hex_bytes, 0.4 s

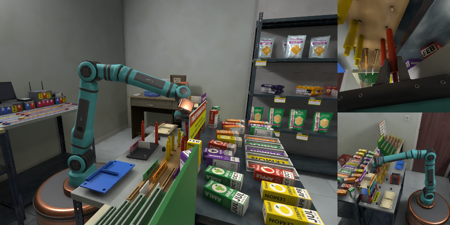R 100 325 880, 9 81 -57, 99 0 17, 17. Base. Camera 458, 0 24 97, 100 -1 0

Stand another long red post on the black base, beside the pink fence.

5E76954A6800800800FFF800800800
